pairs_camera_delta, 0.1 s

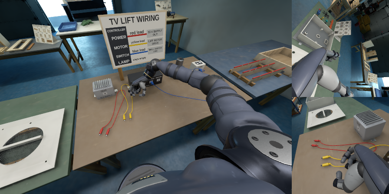R -54 2 617, -3 100 9, -97 -5 25, 13, tips 17 27 106, 17 67 107, 6 43 75, -10 40 66, -21 39 59. L -585 -37 142, -46 -60 66, 79 -61 0, 96, tips 15 12 123, 21 -106 124, 4 -106 125, -13 -107 122, -28 -104 102. Base. Head -22 49. Camera 563, 0 -65 -76

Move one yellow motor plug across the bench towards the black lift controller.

R: position x=-11 y=+14 z=+0 rotation rx=+5.5 ry=-5.8 rz=-3.6 grip=-1 thumb thumb_x=+0 thumb_y=+0 thumb_z=+0 index index_x=-1 index_y=+0 index_z=+0 middle middle_x=+0 middle_y=+0 middle_z=+0 ring ring_x=+0 ring_y=+0 ring_z=+0 little little_x=+0 little_y=+0 little_z=+0 | L: position x=+0 y=+0 z=+0 | base forward=+0 left=+0 turn_left=+0.0
